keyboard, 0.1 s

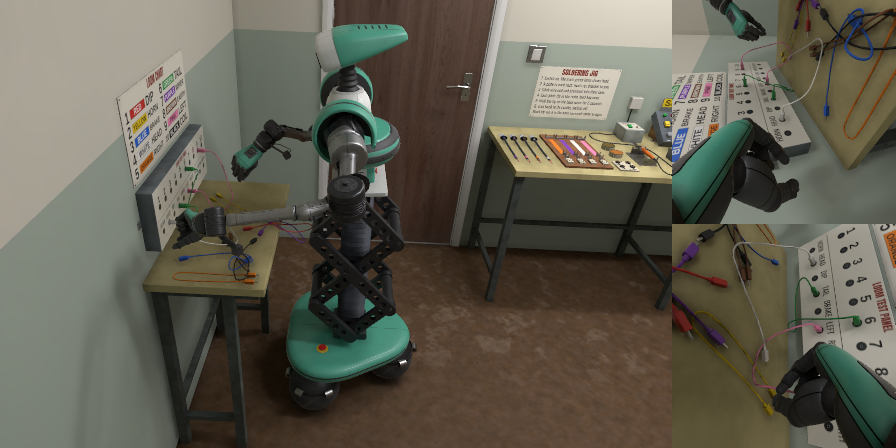R -321 858 1706, -36 89 28, -60 1 -80, 0, tips 15 40 124, 16 55 124, 7 44 74, -10 40 66, -22 39 59. L -406 791 1170, -76 65 3, -4 1 -100, 10, tips 15 -29 124, 15 -65 125, 6 -43 74, -10 -40 66, -21 -39 60. Base. Camera 1768, 2 52 85, 100 -4 0

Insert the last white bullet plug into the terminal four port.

R> a2 f6 s12 i1 e3 j2 thumb -1 -7 3 index -1 7 3 L> s1 x1
